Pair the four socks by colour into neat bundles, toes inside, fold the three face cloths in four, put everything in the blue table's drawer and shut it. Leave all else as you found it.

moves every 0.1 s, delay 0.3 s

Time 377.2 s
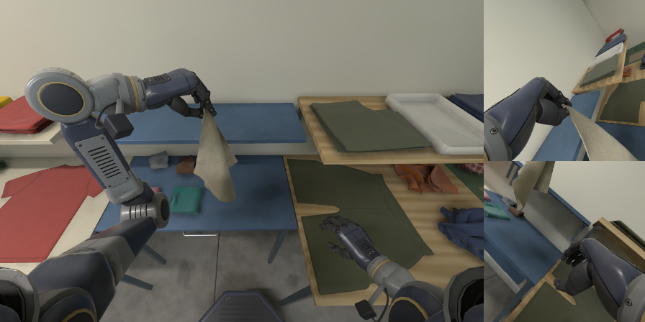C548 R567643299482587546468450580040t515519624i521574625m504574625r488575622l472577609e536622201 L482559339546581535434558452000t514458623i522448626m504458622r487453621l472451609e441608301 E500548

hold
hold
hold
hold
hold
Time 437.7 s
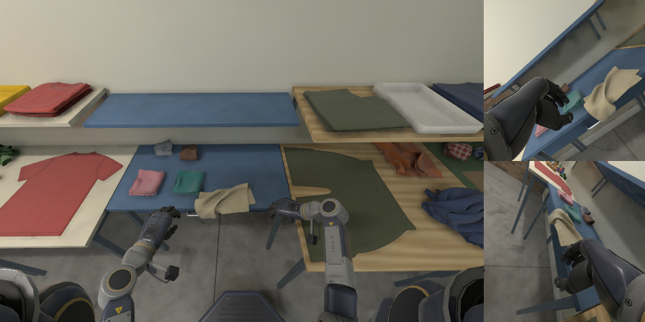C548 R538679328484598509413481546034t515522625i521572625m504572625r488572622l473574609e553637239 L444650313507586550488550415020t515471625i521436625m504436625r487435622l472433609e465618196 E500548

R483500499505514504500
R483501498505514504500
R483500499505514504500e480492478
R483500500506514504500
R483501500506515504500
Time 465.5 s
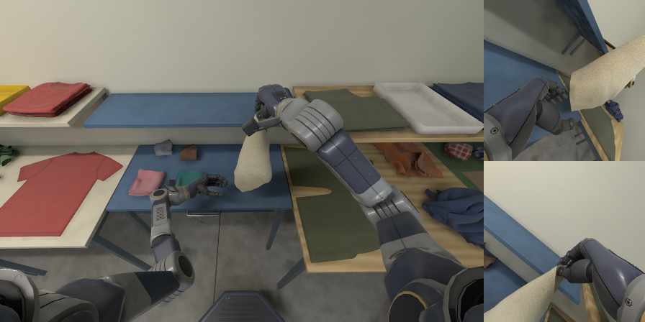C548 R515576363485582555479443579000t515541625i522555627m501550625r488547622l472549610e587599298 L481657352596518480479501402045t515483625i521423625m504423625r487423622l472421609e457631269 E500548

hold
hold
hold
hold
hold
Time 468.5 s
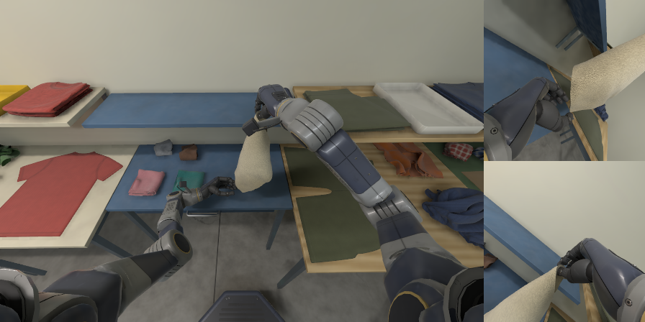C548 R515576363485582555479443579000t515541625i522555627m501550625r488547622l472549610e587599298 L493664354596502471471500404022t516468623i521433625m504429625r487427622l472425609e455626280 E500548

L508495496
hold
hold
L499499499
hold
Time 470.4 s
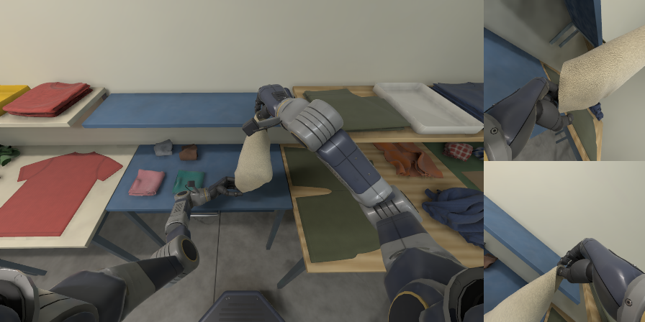C548 R515576363485582555479443579000t515541625i522555627m501550625r488547622l472549610e587599298 L500661352595500469469500405024t515472624i521434626m504433625r487433622l473432609e459627278 E500548

Lt500496500i500506500m500504500r500505500l500504500
Lt500495500i500506500m500504500r500505500l500505500
Lt500495500i500506500m500504500r500505500l500505500
Lt500495500i500506500m500504500r500505500l500505500
Lt500495500i500506499m500504500r500505500l500505500
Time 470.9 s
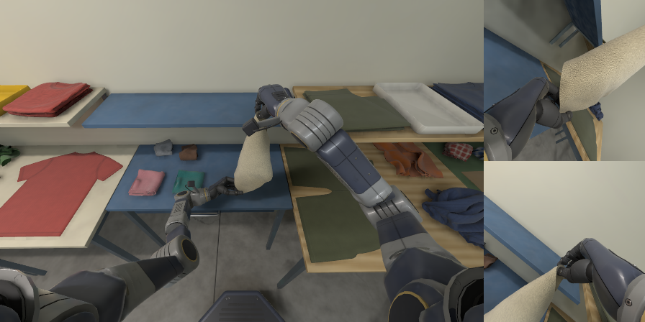C548 R515576363485582555479443579000t515541625i522555627m501550625r488547622l472549610e587599298 L500661352595500469469500405012t515467624i521442626m504439625r487440622l473439609e459627278 E500548

Lt500494499i500507498m500504500r500505500l500505500
Lt500492499m500505500r500506500l500505500
Lt500497499i500504499m500505500r500505500l500505500
Lm500505500
Lm500506500
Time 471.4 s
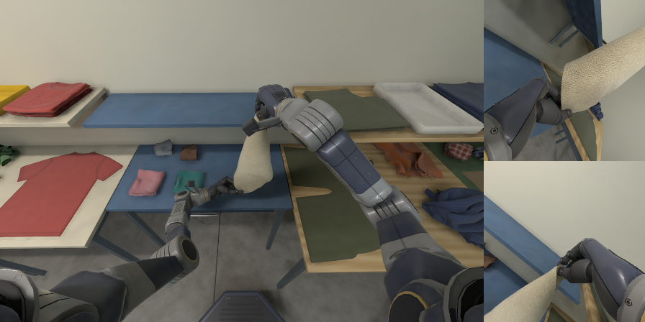C548 R515576363485582555479443579000t515541625i522555627m501550625r488547622l472549610e587599298 L500661352595500469469500405002t515463625i521447626m504445625r487448622l472447609e459627278 E500548

Lt500495499m500504500
Lt501482494i499510496m500503497
Lt503467486i498518492m501506495
Lt505456476i497525488m501511493
hold
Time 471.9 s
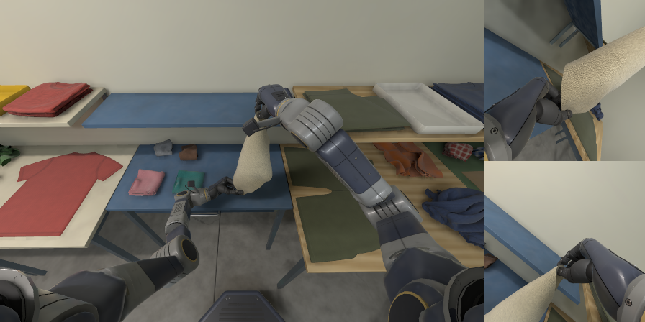C548 R515576363485582555479443579000t515541625i522555627m501550625r488547622l472549610e587599298 L500661352595500469469500405001t515465626i521448626m504450627r487453622l472451609e459627278 E500548

L500499498t505458477
hold
L500498498
hold
L500499498
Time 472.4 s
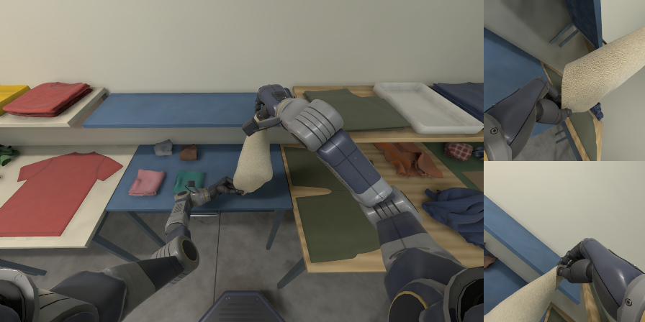C548 R515576363485582555479443579000t515541625i522555627m501550625r488547622l472549610e587599298 L500661352595500469469500405000t516462625i521449626m504449626r487453622l472451609e459627277 E500548

L500499498
hold
hold
L500499498
hold
hold
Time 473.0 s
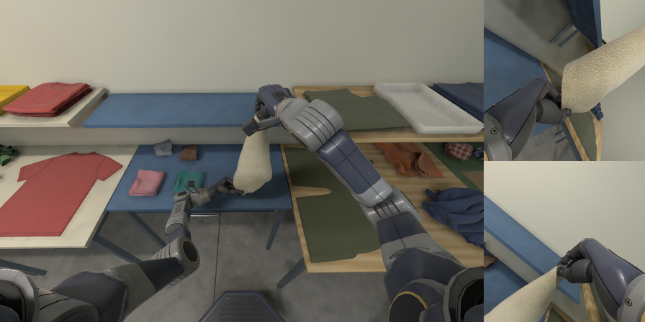C548 R515576363485582555479443579000t515541625i522555627m501550625r488547622l472549610e587599298 L500661352595500469469500405000t516462625i521449626m504449626r487453622l472451609e460627277 E500548

L499498498
hold
L500499499
hold
hold
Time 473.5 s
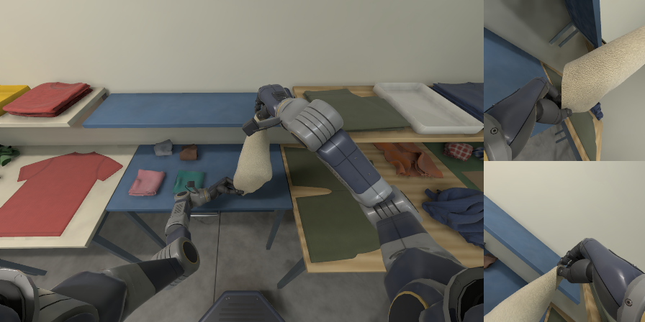C548 R515576363485582555479443579000t515541625i522555627m501550625r488547622l472549610e587599298 L500661352595500469469500405000t516462625i521449626m504449626r487453622l472451609e460628276 E500548

hold
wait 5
R501500497 L497499499501500502500
R504502495 L493498500502500504500
R507505492501499500500 L487497501503500506500
R510507489e510511486 L482497502504500509500
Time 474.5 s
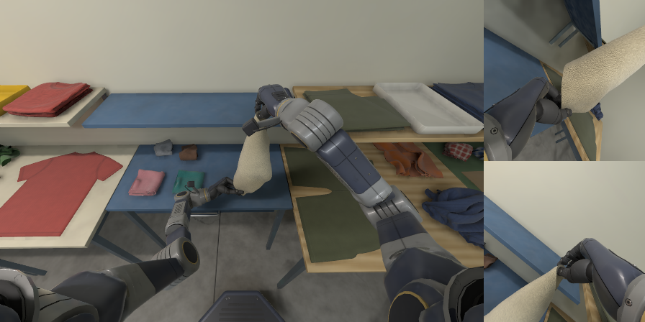C548 R515576363485582555479443579000t515541625i522555627m501550625r488547622l472549610e587599298 L500661352595500469469500405000t516462625i521449626m504449626r487453622l472451609e460627276 E500548

R513510487501499501500e513514480 L478496503505500512500
R514513486502499501500e512518475 L475495504506500513500
R514514485502499500500 L475494504506501514500
R513515485502498500500 L476494504506501514500
R513516485 L477493505506500514500
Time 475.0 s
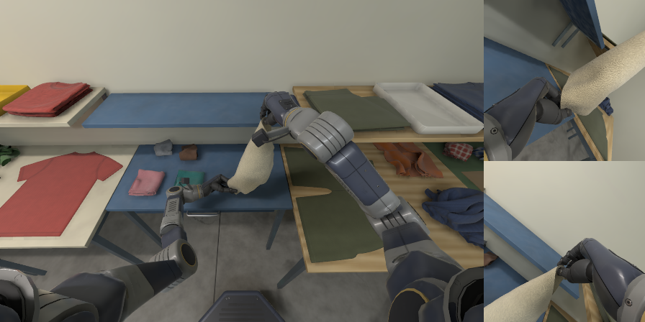C548 R519579359484581556478442578000t515541625i522555627m501550625r488547622l472549610e591604291 L492660353594516470470501405000t516462625i521449626m504449626r487453622l472451609e458628275 E500548

R513517485501499501500 L478492504506500514500
R512518486502499501500 L478490504506500514500
R511519486502499500500 L479489504506500513500
R509520485501498500500e495519458 L480488504506500513500
R508521485501498500500e492517456 L481488503506500514500
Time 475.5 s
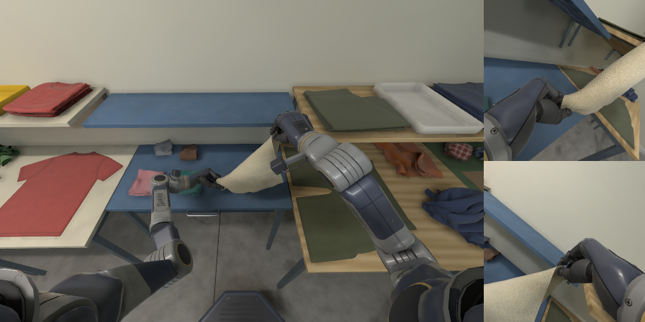C548 R526587352482579558477439576000t516541625i522556627m501550625r488547622l472549610e594616273 L480658356587541473469503405000t515462625i521449626m504449626r487453622l472451609e455628276 E500548

R508522486501499501500e487516454 L483487503506500514500
R507523486501499501500e485513454 L484486503506500514500
R505523487502498500500e491506456 L485484503506500514500
R505524488502499500500e509494461 L486484503506501514500
R505526487501499501500i496473487e524483466 L487483502506501513500
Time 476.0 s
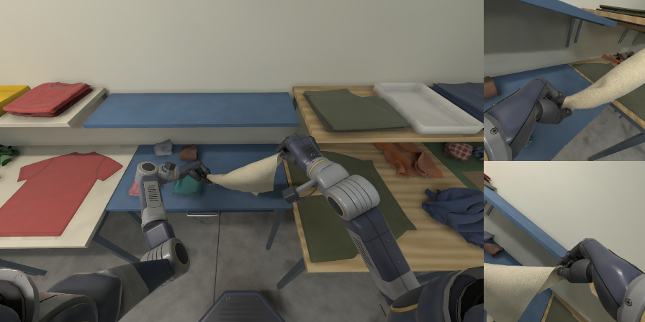C548 R532600344479577561476436573000t516542625i522556627m502550625r488547622l472549610e589628249 L468653359571567480467506406000t515461625i521449626m504449626r487453622l472451609e453628277 E500548

R504528487501498501500e526480471 L489483502506500513500
R502528488e524480478 L490483502506500514500
R500527488501499501500e526477486 L492483501506500514500
R498526489502499501500e526476492 L492483500506500513500
R497525489502498500500e521480497 L493484500505500513500
